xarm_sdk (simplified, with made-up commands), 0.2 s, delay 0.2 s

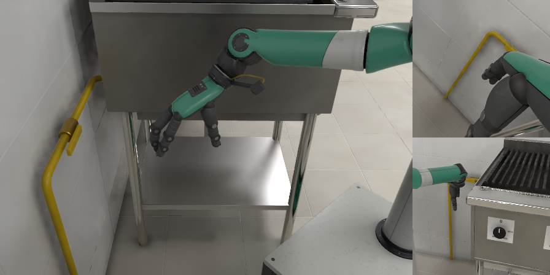R 380 -404 679, 8 -3 -100, 92 -37 9, 119, tips 21 -14 152, 30 130 154, 6 130 155. Camera 847 179 1246, -54 -60 -59, -75 66 1
arm.set_servo_cartesian([380.4, -403.6, 679.3, 174.9, 0.1, 68.0])
arm.set_gripper_position(850)
arm.move_thumb(21.3, -13.6, 151.9)
arm.move_index(29.9, 129.6, 153.6)
arm.move_middle(5.8, 130.3, 154.5)

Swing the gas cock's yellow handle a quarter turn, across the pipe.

arm.set_servo_cartesian([458.4, -430.9, 625.2, 172.3, 0.2, 60.5])
arm.move_thumb(21.2, -13.5, 151.9)
arm.move_index(30.0, 129.5, 153.6)
